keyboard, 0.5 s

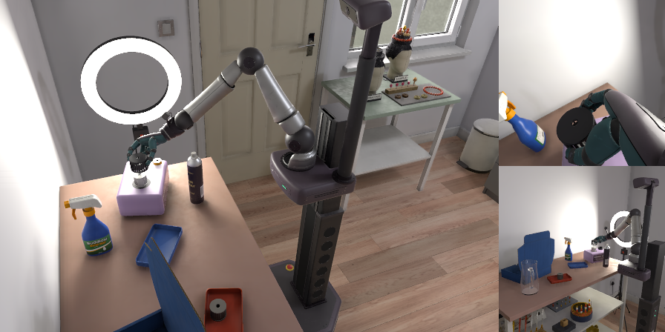R -403 906 1253, -26 58 -77, -95 1 33, 61, tips 15 8 124, 24 84 126, 6 85 125, -10 43 56, -22 42 51. Base. Camera 2120, 1 59 81, 100 -2 0

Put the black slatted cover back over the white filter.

> x14
